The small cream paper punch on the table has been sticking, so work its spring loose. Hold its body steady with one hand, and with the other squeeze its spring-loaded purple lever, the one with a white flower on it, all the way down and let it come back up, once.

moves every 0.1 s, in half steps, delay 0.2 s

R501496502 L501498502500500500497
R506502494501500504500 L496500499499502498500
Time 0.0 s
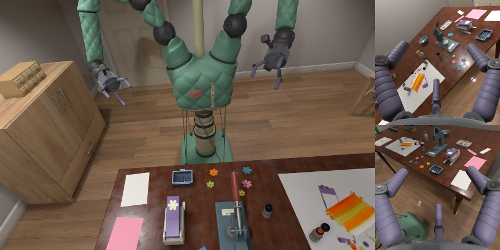C541 R416612430561526425438458434102e400515501 L563594412453525416414505550102e591501505

R516510478503500509500 L490506495501504497491
R529522454506500519500 L479512488500508494500
R541532429510500528500 L469520483501512491483
R552542411513498538500 L458528476500514487500
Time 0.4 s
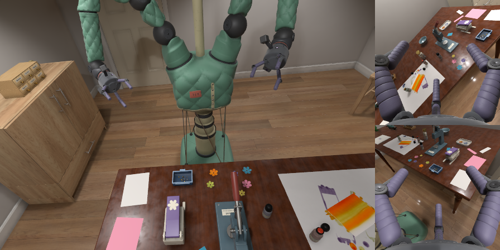C541 R418614427560530426439457433102e401515499 L561595411452526417415507552095e591502503

R559548400515498544500 L447532469501518485491
R562550395513500546500 L440538465502520482500
R562552390513500546500 L435540463502522480489
R562552390513500544500 L433542464502522480500
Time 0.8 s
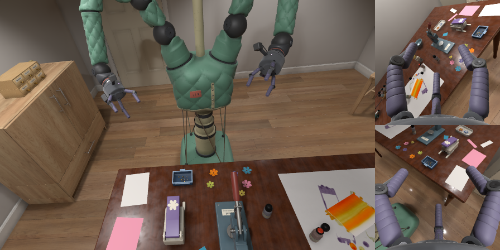C541 R427622410552548430451449429102e407515491 L553600406446531422421513560076e591505496

R562552390510500543500 L432544462502524480490
R562552390508502542500 L432544462502524480500
R564550390505502540500 L432544462502524480490
R562548390503502539500 L433542464502524480500
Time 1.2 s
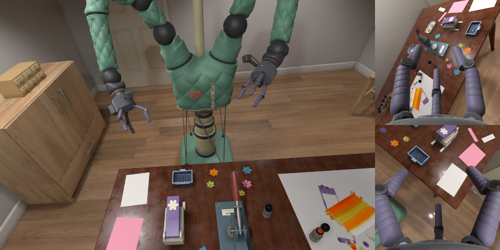C541 R439633389536565433466443425102e414518478 L540609398439540431433522571056e590509485

R562548395500502536500 L433542464502522480491
R558544402498502532500 L432542462502522480500
R551538413497500528500 L432544462502522480492
R544532424495500523500 L432542462502524480500
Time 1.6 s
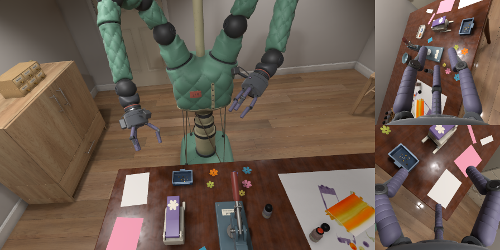C541 R447641373523571434477438425102e426529468 L530616392436547439444527579042e585514474

R538528432494500519500 L433542464502524480492
R536524439493500517500 L432542462502524480500
R533522442493500517500 L434542461502522480492
R533522442492500515500 L434544461502522480500
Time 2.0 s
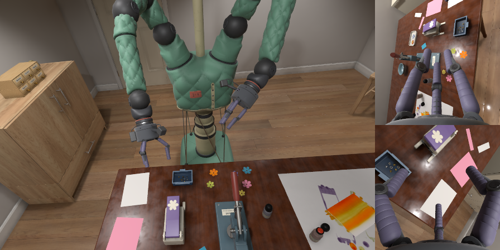C541 R455646361515572432485434426102e437543467 L518624385434555449459531586027e579519463

R533524440491502516500e558600491 L434542461500522481493
R536526433489500516500 L435542463500522481500
R539530428487500517500 L437540464500522481497
R541528427487500517500 L443536469501520483500
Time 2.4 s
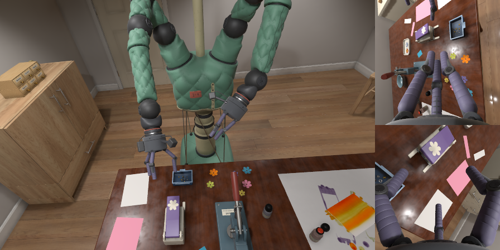C541 R460651350508570429491430429102e447559466 L507631378434563458475534590013e572524453

R539528434488500515500e549588464 L451532472501516485500
R532520445489500512500e538568464 L461524479500512487500
R523514456491500510500e526546464 L471516484501510491500
R516508471492500507500e516530473 L482508491500506494500
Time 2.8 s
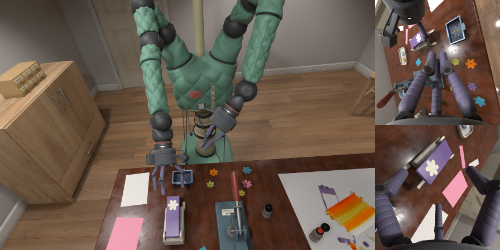C541 R467656339502567425498425433102e455573460 L498638373436569465488535593009e564529445

Re509518482 L492502496499504498503
L498498501500500500503
L499496503500500500503
L499498504500500500503
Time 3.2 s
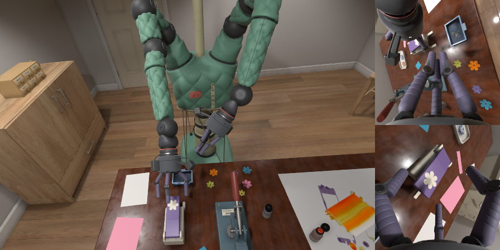C541 R469658335500564423500423436102e457576458 L496639371437571467491535593009e562530443

R501498502 L499498503500500500497
hold
L501496502
hold
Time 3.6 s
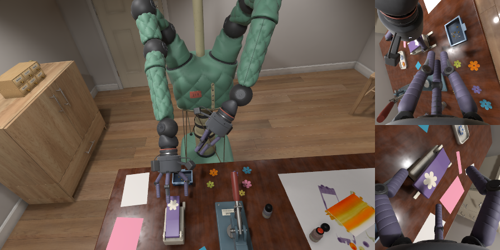C541 R469658335500564423500423436102e457576458 L496639371437571467491535593012e562530443

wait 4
R500494506 L500494506
hold
hold
R499494503
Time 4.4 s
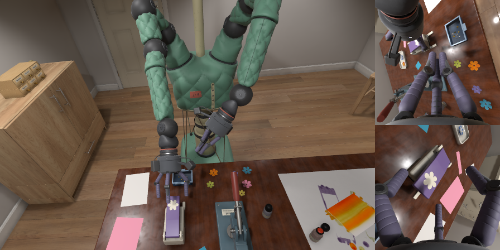C541 R469658335500564423500423436102e457576458 L496639372437571467491535593007e562530443

hold
hold
R502510493
R502526482501500502496
R505546471503500501500e506534454
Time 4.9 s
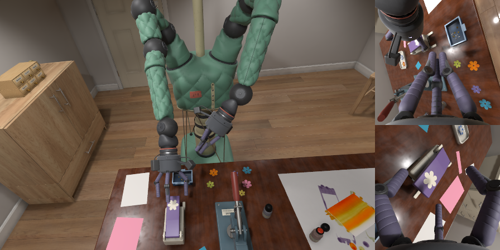C541 R469658335500564423500423436102e457576458 L496639372437571467491535593007e562530443

R506556466503500501492e504536444
R504554469e504538448
R501544478e504538461
R500526487e502526474
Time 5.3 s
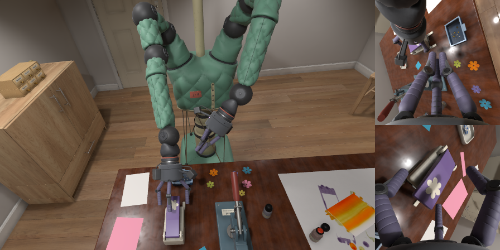C541 R470667329500565424501424435095e458582450 L496639372437571467491535593007e562530443

R500512494498500501468e501514483
hold
R501496502
L501498502
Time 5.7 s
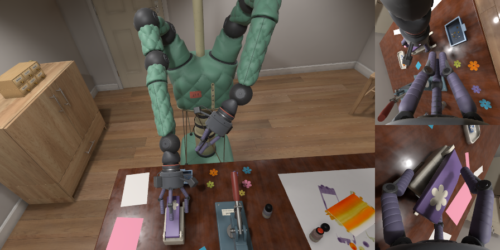C541 R469670327500565424501424435080e458585447 L496639372437571467491535593007e562530443

R501496504
hold
hold
hold
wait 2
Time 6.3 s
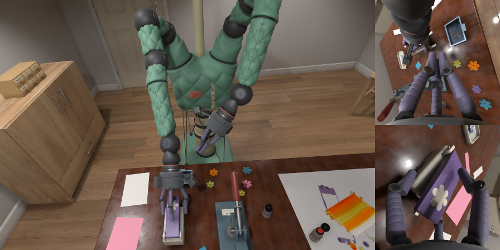C541 R470670327500564424501424436079e458585448 L496639372437571467491535593007e562530443

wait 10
R501478502
R497458505e489456491
R484434522500500500500e479434511
R469426546e471428533
R448444577499502498500
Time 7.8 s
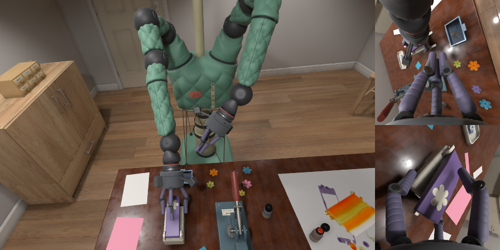C541 R469667327500565424501424435079e457579448 L496639372437571467491535593007e562530443

R435466594
R436486591e467476577
R446496577500502500500e474486561
R459504560e480490541
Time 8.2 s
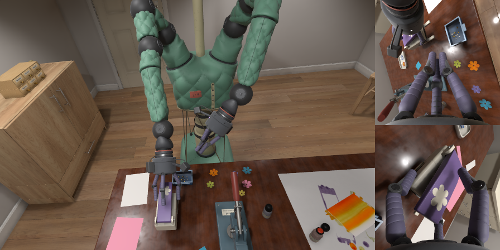C541 R461659339500565424500424435079e451571460 L496639372437571467491535593007e562530443

R470514548e483494525
R473524539500502500500e484502510
R477532533e485508501
R486536526e491516497
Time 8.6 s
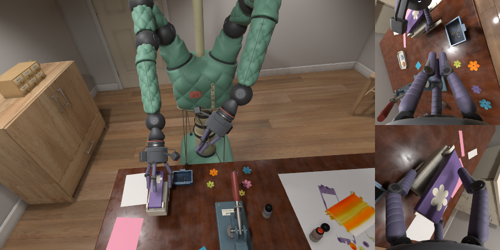C541 R454661349499565424499424435079e448569466 L496639372437571467491535593007e562530443

R493536517e496522493
R497532509e499526492
R497526505e499522492
Re500516494
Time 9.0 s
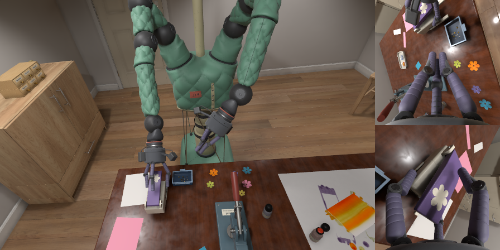C541 R452667352499565424499424435079e447572466 L496639372437571467491535593007e562530443

hold
hold
hold
hold
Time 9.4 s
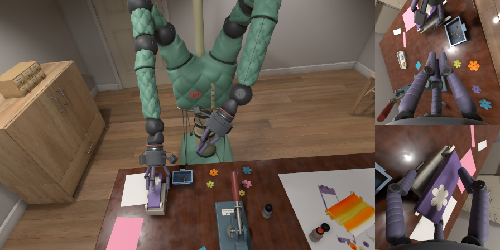C541 R451670353499565424499424435079e447574466 L496639372437571467491535593007e562530443

hold
hold
hold
R501496502500500500515
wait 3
R501498504
hold
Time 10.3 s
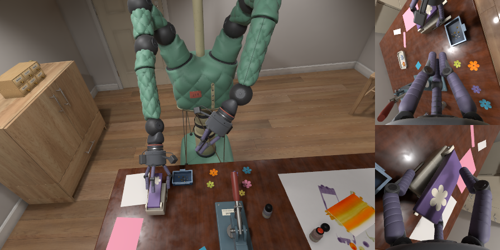C541 R451670353499565424499424435094e447574466 L496639372437571467491535593007e562530443

R500496500
R500494494503500501500
R501490485506500500500
R501486477511498501500
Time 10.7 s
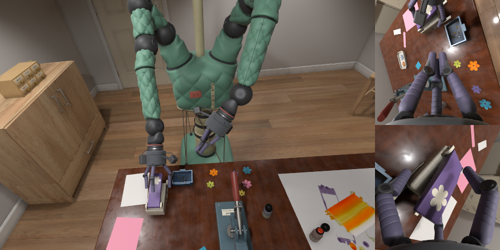C541 R451670352499565424499424435094e447573465 L496639372437571467491535593007e562530443

R501486470515498499500
R501488470515498499500
R501490472515498499500
R500492475515498499500
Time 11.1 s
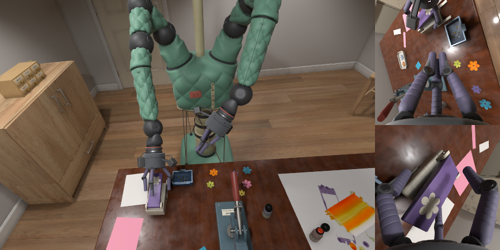C541 R451669347499570429499429430094e443566455 L496639372437571467491535593007e562530443

R501492477513498500500
R499494479513500500500
R500498481513500500500
R500498481513500500500
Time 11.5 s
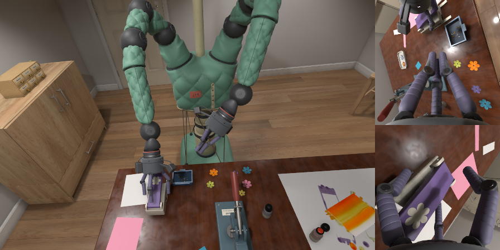C541 R451668343500576435500435424094e440560444 L496639372437571467491535593007e562530443

R500498481511500501500
R500496481511500501500
R501496483509500501500
R501496483509500501500
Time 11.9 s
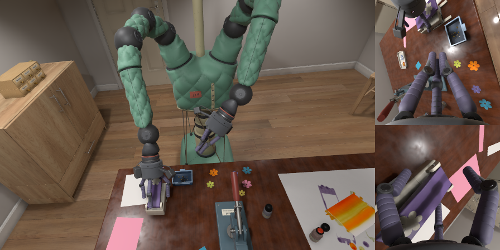C541 R451669339500580440500440420094e439557436 L496639372437571467491535593007e562530443

R499498485509500501500 L496498501
R499498485511500501500 L483502499
R500500487511500501500 L463506498
R500502487511500501500 L437514494
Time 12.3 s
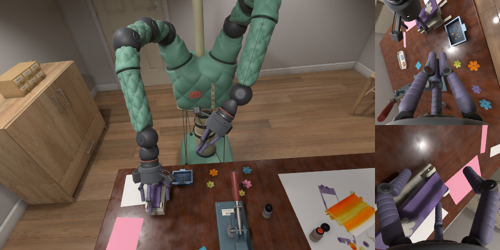C541 R451669336499584445500445416094e439557432 L495639372437571467491535593007e562530443

R500504487513500500500 L415520491
R500506487515500499500 L395524489
R502508487516500499500 L387526485
R502508489516500499500 L385528484498502501500
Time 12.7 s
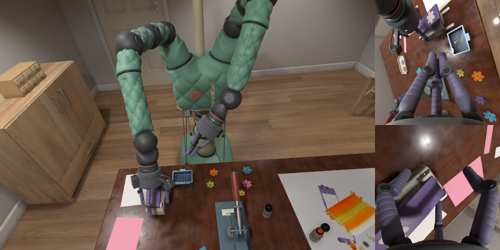C541 R451670334499587452500452413094e441560430 L483642370437571468491535593007e553534440

R503508491515500499500 L389532485
R504506494 L399538483
R504504499504500501468 L414542483
L432546481
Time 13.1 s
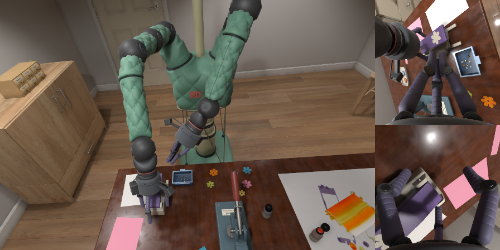C541 R451672331500591459500459409094e443566428 L464648367437571468492535593007e539543437

R501494502 L447546482
L461540484
L472530486
L487516492
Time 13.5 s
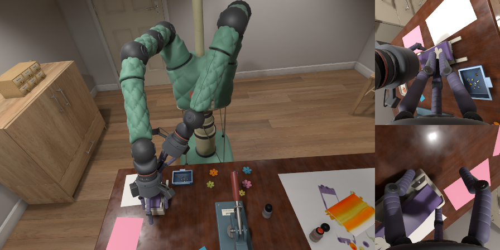C541 R451673331500592460500460408080e444567428 L453656363437571468492535593007e531553434

hold
hold
hold
hold
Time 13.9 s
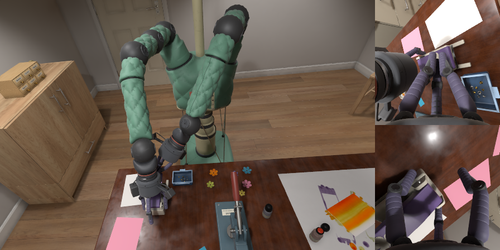C541 R451673331500592460500460408079e444567428 L451659362437571468492536593007e529556433

L501498504
hold
R503494503
hold
hold
R503494503
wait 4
L504498505
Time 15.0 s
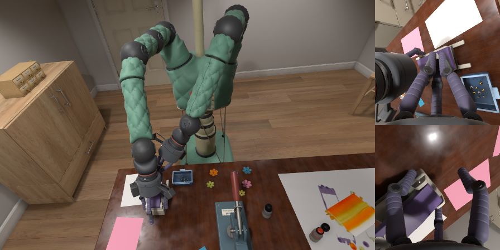C541 R451673331500592460500460408079e444567428 L451659362437571468492536593007e529556433

L503510508
L503524509
L504540511
L504548511
L504546513
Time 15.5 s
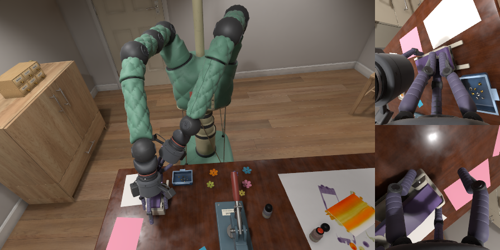C541 R451673331500592460500460408079e444567428 L451662363437570468492536593007e529558433

L504548518
L503552522
L504554524
R501494504 L503556527504500494500
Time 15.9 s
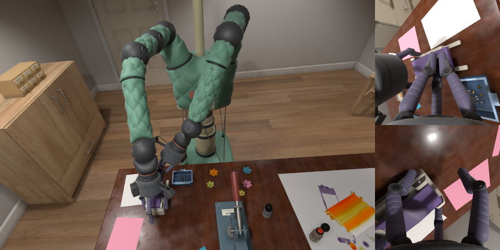C541 R452673331500591459500459409079e444568428 L451664363435568466491537592006e529561433

hold
hold
hold
L502556525
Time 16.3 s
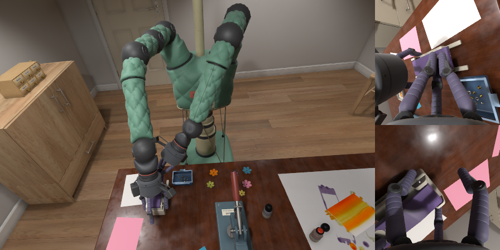C541 R452673331499591459500459409079e444568428 L451664363435568465491538592006e529562434

hold
hold
L502556525
hold
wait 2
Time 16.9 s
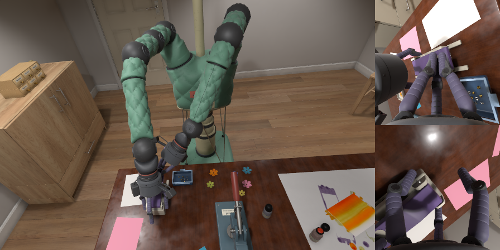C541 R452673331499591459500459409079e444568428 L451664363435568465491538592005e529562434

hold
L501542515
L498526507
L497506497
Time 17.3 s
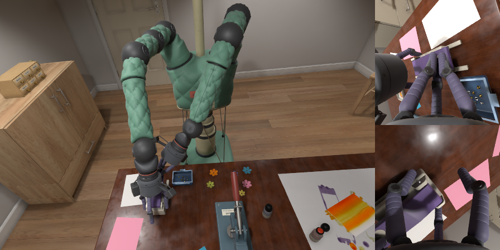C541 R452673331499591459500459409079e444568428 L451664363435568466491538592005e529562434

L497484491
L502464493
L513448500501498496503
L537428515499498498500
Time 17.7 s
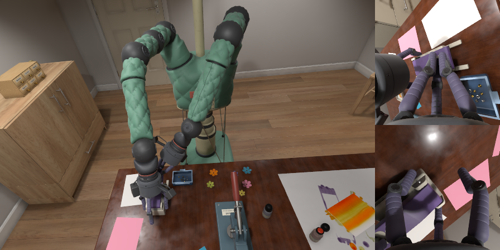C541 R451673331499592460500460408079e444567428 L451662362437570468492535593007e529559433

R502494506500500500515 L563420529499498498521
R502494506500500500500 L591426539
L609440541500500500540
L620454542500500500540
